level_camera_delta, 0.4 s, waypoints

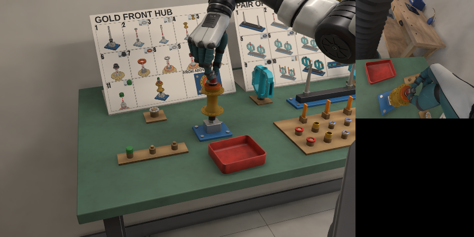R 72 295 732, 0 100 -1, -56 -1 -83, 4, tips 15 33 124, 16 60 125, 7 45 63, -10 43 56, -22 41 51. Base. Camera 458, -2 50 87, 100 4 0

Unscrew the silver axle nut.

R501500500501516499496t500501500i501499500m500499501r500500500l501499501 B500500500
